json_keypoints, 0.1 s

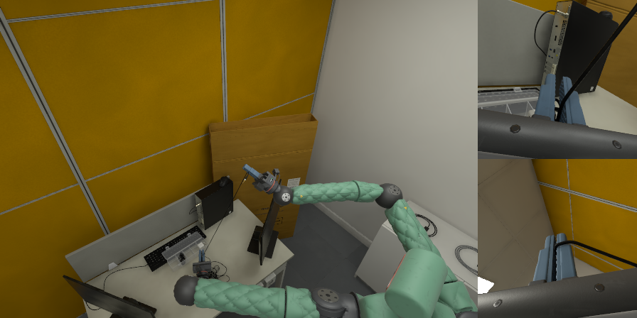R 485 610 951, 15 82 56, 50 42 -76, 2. L 523 881 177, 95 27 13, 27 -96 0, 8. Camera -384 524 1702, 77 11 -63, 14 -99 1
{"right": {"points": [467.2, 512.1, 884.2, 479.3, 605.6, 959.2, 490.2, 615.0, 942.5]}, "left": {"points": [408.6, 848.6, 161.2, 526.8, 867.6, 177.3, 519.2, 894.2, 177.4]}}

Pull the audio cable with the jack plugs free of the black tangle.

{"right": {"points": [467.8, 510.2, 890.1, 480.3, 604.1, 964.5, 490.3, 612.6, 949.4]}, "left": {"points": [408.4, 849.0, 160.3, 526.7, 867.5, 176.6, 518.9, 895.0, 176.7]}}
